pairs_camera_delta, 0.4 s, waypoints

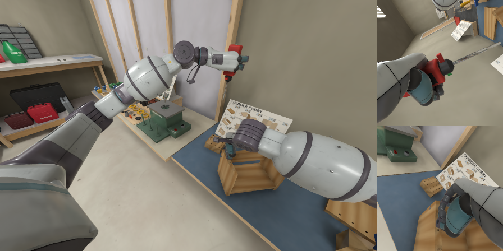R 195 143 621, 0 81 58, 21 -57 79, 0, tips 24 49 130, 29 64 132, 9 54 85. L 230 -268 540, 80 -27 54, -60 -38 70, 0, tips 13 -56 140, 27 -38 131, 8 -44 97. Base. Head 33 36. Camera 1451, 0 -81 -59

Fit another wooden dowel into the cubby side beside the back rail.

R: position x=+0 y=+26 z=+19 rotation rx=-0.6 ry=+0.1 rz=-0.1 thumb thumb_x=+4 thumb_y=+22 thumb_z=-11 index index_x=+3 index_y=-20 index_z=-10 middle middle_x=+0 middle_y=+0 middle_z=-4 | L: position x=+1 y=-1 z=+3 rotation rx=-0.3 ry=-0.2 rz=+0.3 thumb thumb_x=+4 thumb_y=-19 thumb_z=-8 index index_x=-1 index_y=+4 index_z=-3 middle middle_x=+1 middle_y=+5 middle_z=-5 | base forward=+0 left=+0 turn_left=+0.0 | head pan=-0.1 tilt=+0.0
